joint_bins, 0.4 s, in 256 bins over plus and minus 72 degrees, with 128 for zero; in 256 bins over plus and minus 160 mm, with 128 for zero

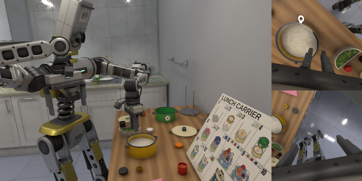R joints 146 71 -123 128 -65 96 -110, 310 -280 278, 1 0 -100, -30 -96 -1, 110. L joints 75 14 -83 93 76 -94 -49, 415 -1 92, 0 0 -100, -80 60 0, 24. Torso joints 454. Base. Camera 827 -743 481, -45 86 -24, 89 45 -6

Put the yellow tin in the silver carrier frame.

128 128 128 128 128 128 128 255 127 128 128 128 127 129 128 55 128 128 128 128
